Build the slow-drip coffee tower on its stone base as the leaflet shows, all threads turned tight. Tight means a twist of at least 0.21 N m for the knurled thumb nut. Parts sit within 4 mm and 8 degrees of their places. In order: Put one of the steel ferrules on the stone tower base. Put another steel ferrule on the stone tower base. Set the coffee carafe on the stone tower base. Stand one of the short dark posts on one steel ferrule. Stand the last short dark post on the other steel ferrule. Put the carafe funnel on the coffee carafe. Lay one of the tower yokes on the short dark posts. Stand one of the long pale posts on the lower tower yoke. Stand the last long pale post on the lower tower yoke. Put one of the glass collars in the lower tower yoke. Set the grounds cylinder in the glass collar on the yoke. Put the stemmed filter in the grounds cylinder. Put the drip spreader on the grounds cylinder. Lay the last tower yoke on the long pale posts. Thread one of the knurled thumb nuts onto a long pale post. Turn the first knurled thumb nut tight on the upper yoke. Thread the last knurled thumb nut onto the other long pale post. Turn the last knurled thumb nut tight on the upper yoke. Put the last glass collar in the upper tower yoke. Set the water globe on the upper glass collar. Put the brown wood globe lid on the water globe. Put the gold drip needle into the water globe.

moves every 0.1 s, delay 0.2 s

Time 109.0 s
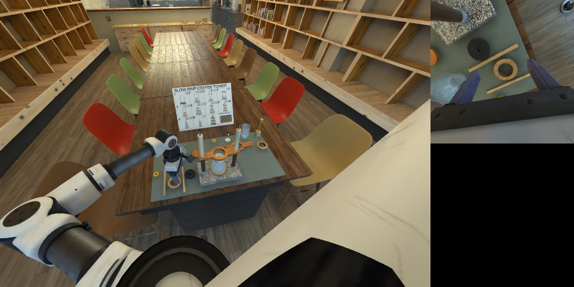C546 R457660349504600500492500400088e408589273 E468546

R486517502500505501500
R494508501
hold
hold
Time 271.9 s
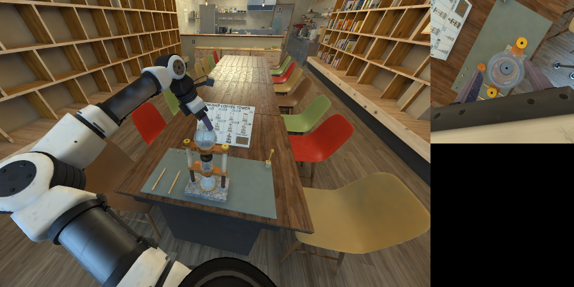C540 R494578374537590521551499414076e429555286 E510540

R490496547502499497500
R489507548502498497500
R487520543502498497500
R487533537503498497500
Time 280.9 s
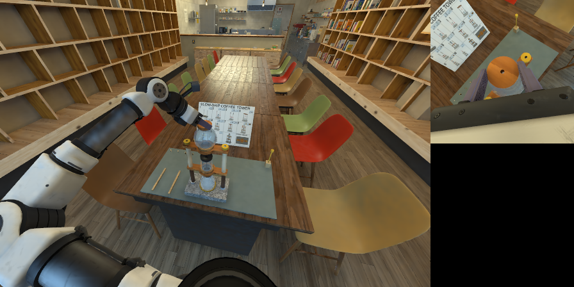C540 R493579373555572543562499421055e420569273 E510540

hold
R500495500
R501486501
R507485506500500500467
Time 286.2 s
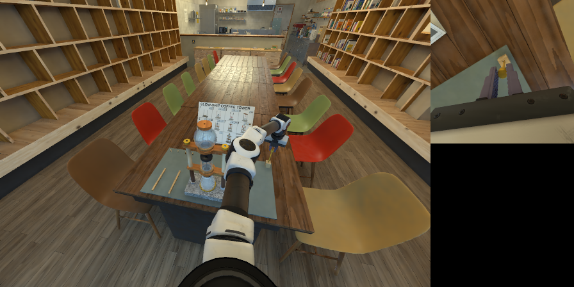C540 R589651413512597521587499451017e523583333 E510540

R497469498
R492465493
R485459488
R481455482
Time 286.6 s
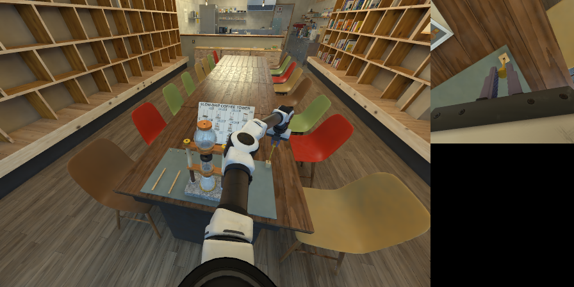C540 R588639413513597521587499451017e521577333 E510540

R478453479
R477453478
R476453478
R475453478
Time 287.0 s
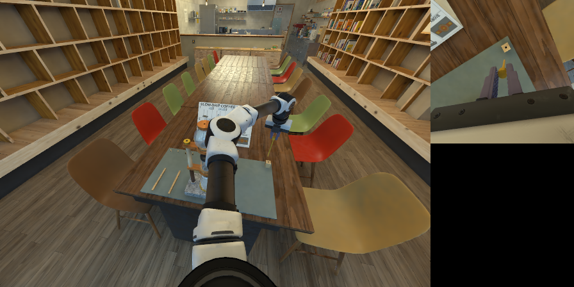C540 R581621405513597521587499451017e507565333 E510540

R474453479
R473454479e470478488
R472455480e470488490
R471455482e472495492
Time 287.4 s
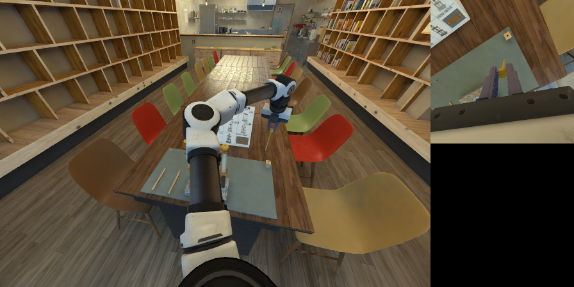C540 R570602397513597521587499451017e493553329 E510540

R469455483e473492490
R468456484e475488487
R467456485e477493489
R465457486e478495489
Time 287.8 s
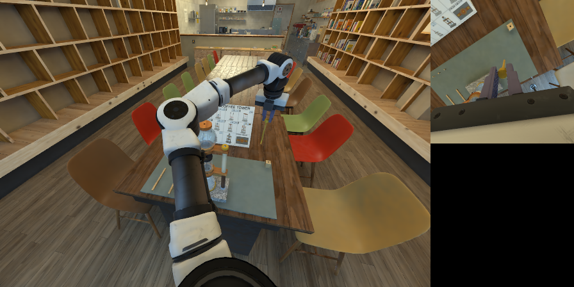C540 R558584389513597521587499451017e481549325 E510540

R463458488
R462458489
R462458489
R461461489
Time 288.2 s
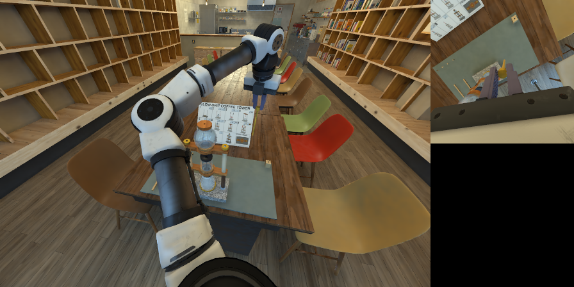C540 R544566383513597521587499451017e471545320 E510540

R459463490
R456465490
R454468489
R452473489
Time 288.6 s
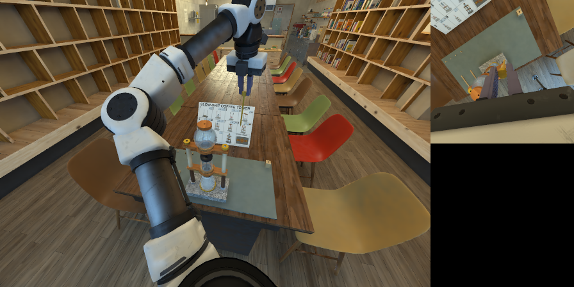C540 R527550379513597521587499451017e464538312 E510540

R449480490
R447487490
R452495491
R462501494e481502483
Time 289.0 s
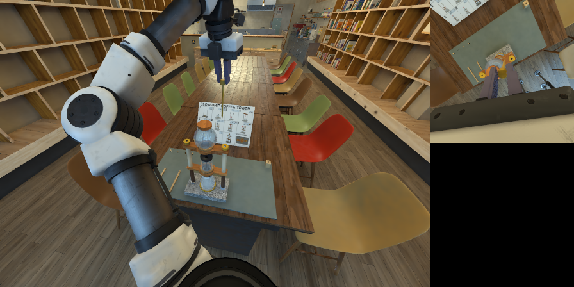C540 R507540375513597521587499451017e456535304 E510540

R476504497e488501488
R489503499
hold
hold
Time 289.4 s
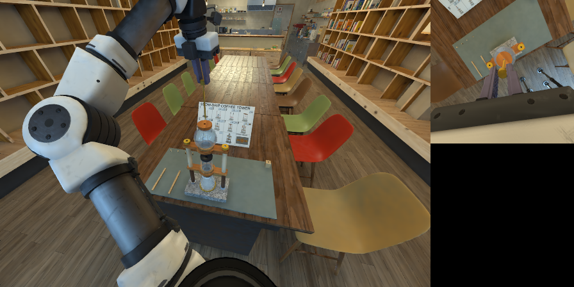C540 R493540373513597521587499451017e448536297 E510540

hold
R500504500499500500500
R500508500
R500510501499500500500
R500509501
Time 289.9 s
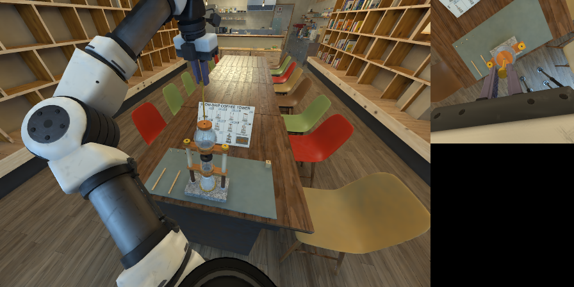C540 R493541373513597520587499451017e447536297 E510540

R500509500
R500512500
R500521500
R500530500
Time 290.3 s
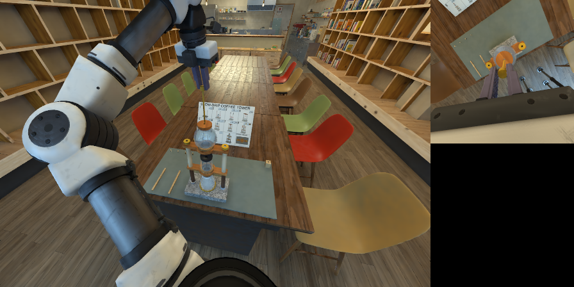C540 R493545373513597520587499451017e446538297 E510540

R500536500
R500537500
R499537499
R500536499
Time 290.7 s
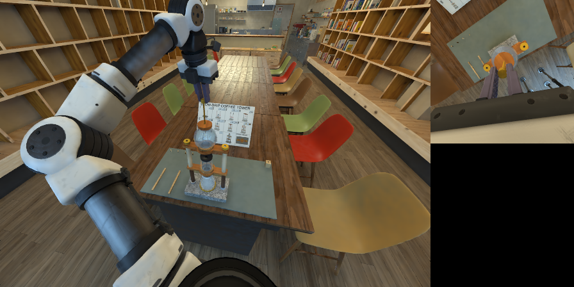C540 R493558373512597520587499451017e441544296 E510540

R500535500
R500531500
R500523500
R500514500
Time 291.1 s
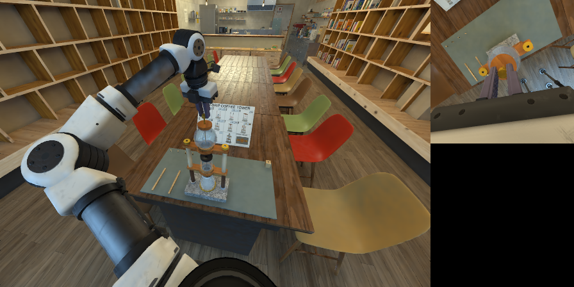C540 R493572373512597520587499451017e436552295 E510540

R500506500
hold
hold
R500501500500500500512
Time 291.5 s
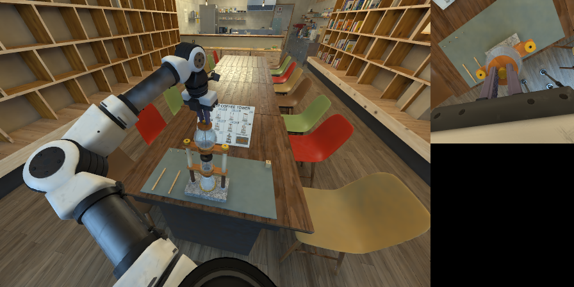C540 R493578373512597520587499451017e435555295 E510540

hold
hold
hold
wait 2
R500498500500500500540
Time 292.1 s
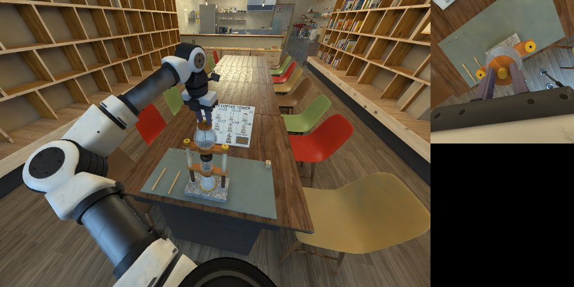C540 R493578373512597520587499451029e434555295 E510540

R500490500500500500540
R501481499500500500538
R506477495
R513479490
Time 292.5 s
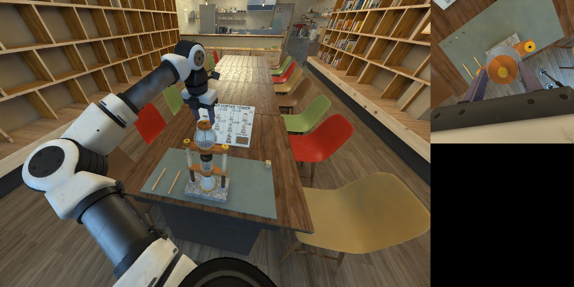C540 R493575373512597520587499451064e435554295 E510540

R521484483
R528488478
R532492475
R533495474
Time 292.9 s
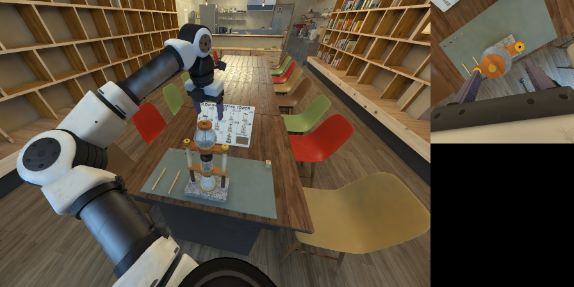C540 R499568368512597520587499451080e437549295 E510540

R533497474499500500500
R532498474
R532499474
R531500475
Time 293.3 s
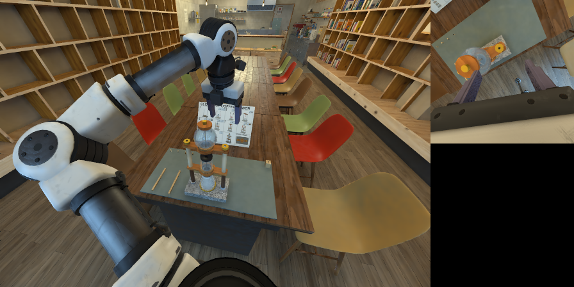C540 R513565357512597520587499451080e439545295 E510540

R527500479
R521501484
R511501491
hold
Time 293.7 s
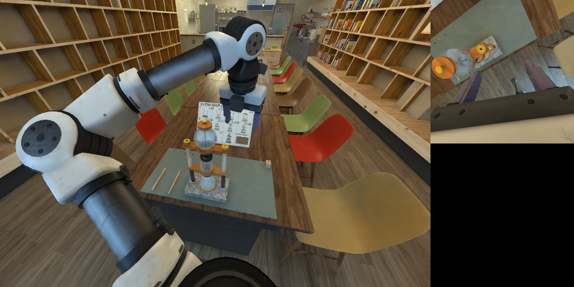C540 R524565348512597520587499451080e442541296 E510540

hold
R500499500
hold
hold
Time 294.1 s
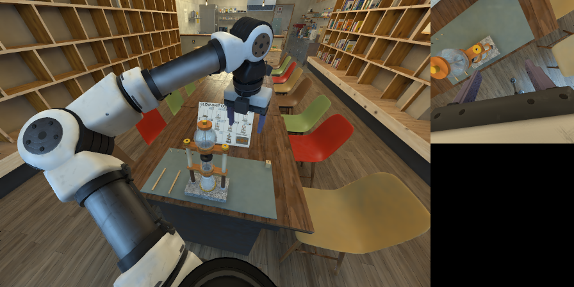C540 R526566346512597519587499451080e443540296 E510540

hold
hold
hold
hold
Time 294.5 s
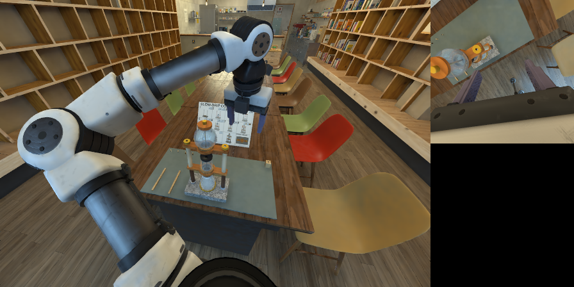C540 R526565346512597519587499451080e443540296 E510540

hold
hold
hold
hold
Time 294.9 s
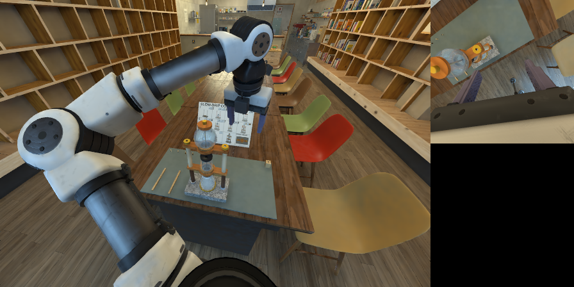C540 R526565346512597519587499451080e443540296 E510540

done
